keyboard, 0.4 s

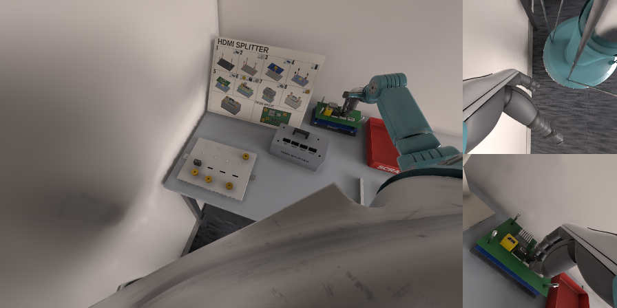R 463 538 550, 1 100 -2, 32 1 95, 11, tips 15 32 124, 21 58 125, 5 58 125. L -208 836 -228, 31 70 -64, 28 -71 -65, 96, tips 15 12 123, 21 -106 124, 4 -106 125. Base. Head -26 57. Camera 1480, 0 84 54, 100 0 0

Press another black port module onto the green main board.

R> a1 f10 s2 x11 thumb 6 34 -26 index -2 -24 -15 middle 1 -14 -8
